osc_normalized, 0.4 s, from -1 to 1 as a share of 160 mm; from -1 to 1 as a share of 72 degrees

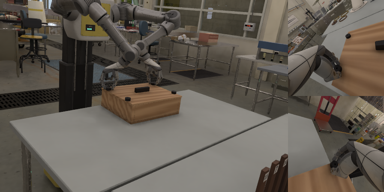R 544 -163 126, -2 -1 -100, -78 -62 2, 23, tips 15 31 134, 26 70 135, 7 71 136, -11 43 71. L 560 160 126, 2 2 -100, -78 -63 -3, 21, tips 15 -31 135, 26 -69 136, 7 -69 135, -11 -44 71. Base. Camera 1680 -981 529, -69 66 -30, 67 74 10

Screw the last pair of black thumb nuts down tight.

[-0.003, -0.002, -0.002, 0.002, 0.001, -0.607, 0.86, 0.000, 0.000, 0.000, 0.000, 0.000, 0.000, 0.000, 0.000, 0.000, 0.000, 0.007, -0.017, 0.001, 0.005, -0.005, -0.003, -0.002, -0.606, 0.87, 0.000, 0.000, 0.000, 0.000, 0.000, 0.000, 0.000, 0.000, 0.000, 0.000, -0.007, -0.023, 0.000, 0.000, 0.000]
